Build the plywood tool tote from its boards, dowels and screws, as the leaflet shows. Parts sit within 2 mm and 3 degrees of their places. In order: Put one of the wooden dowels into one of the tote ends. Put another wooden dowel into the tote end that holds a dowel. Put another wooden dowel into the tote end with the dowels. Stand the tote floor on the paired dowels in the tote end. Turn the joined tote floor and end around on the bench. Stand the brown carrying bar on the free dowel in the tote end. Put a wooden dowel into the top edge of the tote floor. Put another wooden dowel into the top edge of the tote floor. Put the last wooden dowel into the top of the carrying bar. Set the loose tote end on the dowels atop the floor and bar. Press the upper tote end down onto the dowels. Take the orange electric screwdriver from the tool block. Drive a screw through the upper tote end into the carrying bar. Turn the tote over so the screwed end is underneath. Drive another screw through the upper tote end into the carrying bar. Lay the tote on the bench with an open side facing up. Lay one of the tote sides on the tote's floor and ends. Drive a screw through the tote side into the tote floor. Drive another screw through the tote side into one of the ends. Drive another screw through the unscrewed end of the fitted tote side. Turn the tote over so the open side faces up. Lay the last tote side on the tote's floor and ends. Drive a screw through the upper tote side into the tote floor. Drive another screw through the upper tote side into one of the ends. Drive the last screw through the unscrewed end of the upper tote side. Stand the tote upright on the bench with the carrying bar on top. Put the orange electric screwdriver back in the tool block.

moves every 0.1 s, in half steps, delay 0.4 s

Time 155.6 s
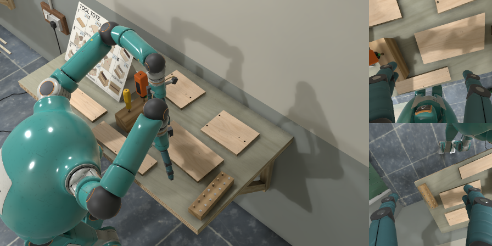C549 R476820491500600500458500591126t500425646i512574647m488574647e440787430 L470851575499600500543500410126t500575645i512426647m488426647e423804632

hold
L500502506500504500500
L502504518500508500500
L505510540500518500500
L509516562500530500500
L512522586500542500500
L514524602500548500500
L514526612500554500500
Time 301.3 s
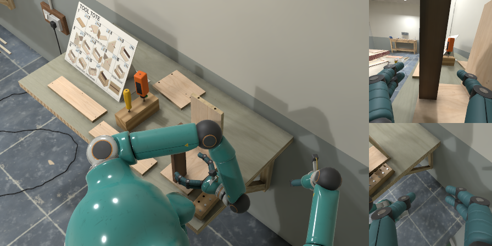C549 R597849484495585552600501508060t500461646i512538647m488538647e573817386 L498867516427505568568499573101t500561646i512443646m488442647e513798499

L522504496475496467500t500492500i500512500m500512500
L522504498475496469500t500491500i500512500m500512500
L522504498475498469500t500491500i500512500m500512500
L522504496475498469500t500491500i500512500m500512500
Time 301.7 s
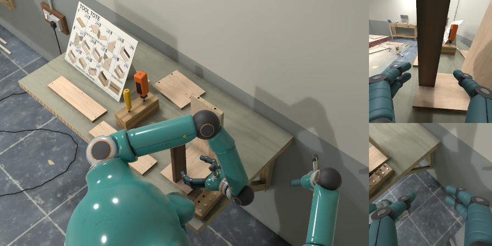C549 R597849484495585552600501508060t500461646i512538647m488538647e573817386 L502869515429530564567498575079t500553646i512458646m488456647e510789504

L520506496473496469500t500491500i500512500m500512500
L520506498473496469500t500488500i500511500m500513500
L520506498475498469500t500488500i500505500m500506500
L520506498475498469500t500488500i500505500m500506500
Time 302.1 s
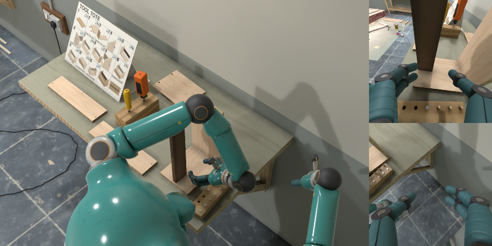C549 R597849484495585552600501508060t500461646i512538647m488538647e573817386 L507870514438557554564496577054t500542646i512472647m488470647e505779512

L520504498473496469500t500487500
L520506498473496469500t500497499i500503499m500504499
L520508500475498467500t500486495i500512496m500512496
L518508498475498469500t500497500i500501500m500501500
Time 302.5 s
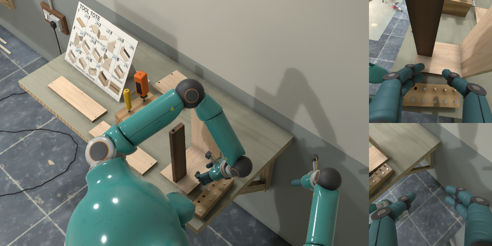C549 R597849484495585552600501508060t500461646i512538647m488538647e573817386 L512872513453579540561497579031t500528646i512481647m488480647e498772522

L518506498475498469500t500488497i500507498m500508498
L518508498475496471500t500503502i500494502m500495502
L516512500477496472500t500502501
L514516500482498476500t500504502e467506533
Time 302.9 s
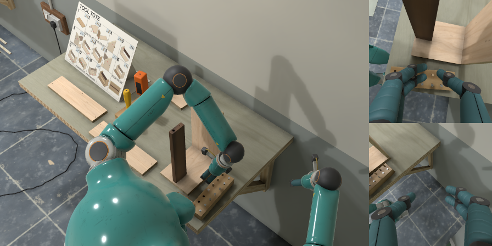C549 R597849484495585552600501508060t500461646i512538647m488538647e573817386 L516874512473594523559498581011t500516643i512489645m488488645e488769533

L512518500486500480500e478508522
L510522498488500486500i500499500
L506524500492498492500
L502524500496498496500
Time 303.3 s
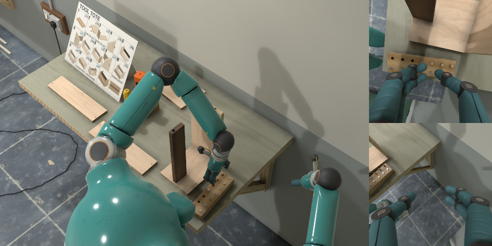C549 R597849484495585552600501508060t500461646i512538647m488538647e573817386 L520877511492600506557499582016t500517645i512484646m488484647e479770542

L500522500
L500518500500500498500
L502512500
L500508500
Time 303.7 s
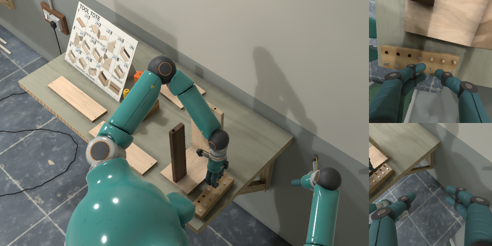C549 R597849484495585552600501508060t500461646i512538647m488538647e573817386 L522882511499600500556501583017t500518645i512483646m488484647e478773545

hold
hold
hold
hold
